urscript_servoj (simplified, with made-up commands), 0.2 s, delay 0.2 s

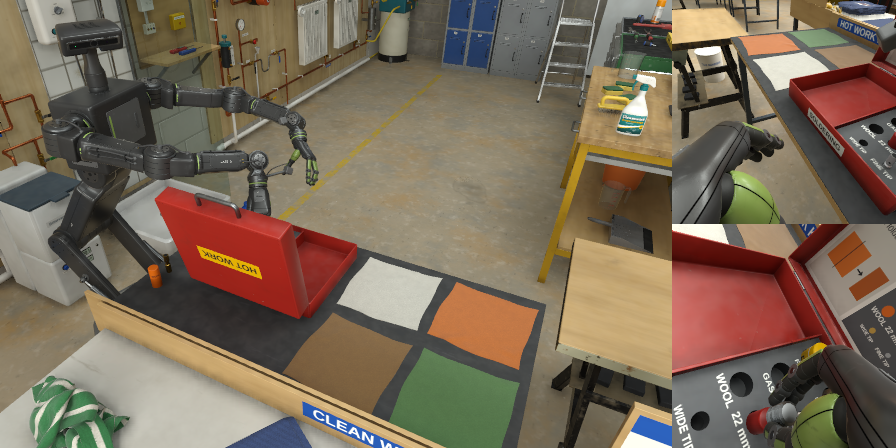R joints 82 -2 -95 39 55 -93 106, 637 -90 96, -5 1 -100, 46 -89 -3, 15, tips 16 30 124, 24 59 126, 6 62 125, -10 43 56, -22 42 51. L joints 76 39 -81 55 122 -50 -5, 642 189 149, -19 -58 -79, -96 29 2, 96, tips 15 12 123, 21 -106 124, 4 -106 125, -13 -107 122, -28 -104 102. Torso joints 430. Base. Camera 1242 -1271 996, -24 79 -56, 95 30 1
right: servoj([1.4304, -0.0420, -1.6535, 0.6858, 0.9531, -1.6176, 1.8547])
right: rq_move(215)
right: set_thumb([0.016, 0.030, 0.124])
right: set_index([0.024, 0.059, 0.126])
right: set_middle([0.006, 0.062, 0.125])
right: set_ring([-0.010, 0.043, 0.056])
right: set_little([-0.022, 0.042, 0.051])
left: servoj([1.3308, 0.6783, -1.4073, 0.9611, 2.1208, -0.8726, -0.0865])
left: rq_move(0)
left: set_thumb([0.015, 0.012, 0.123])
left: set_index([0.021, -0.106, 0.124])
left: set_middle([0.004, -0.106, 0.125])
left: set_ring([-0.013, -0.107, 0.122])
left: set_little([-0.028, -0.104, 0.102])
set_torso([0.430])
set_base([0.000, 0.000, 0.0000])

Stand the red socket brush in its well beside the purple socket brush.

right: servoj([1.4164, -0.0448, -1.6553, 0.6762, 0.9452, -1.6049, 1.8574])
right: rq_move(254)
right: set_thumb([0.016, 0.041, 0.121])
right: set_index([0.023, 0.055, 0.125])
right: set_middle([0.006, 0.056, 0.123])
right: set_ring([-0.010, 0.044, 0.055])
right: set_little([-0.021, 0.042, 0.051])
set_base([0.000, 0.000, 0.0004])
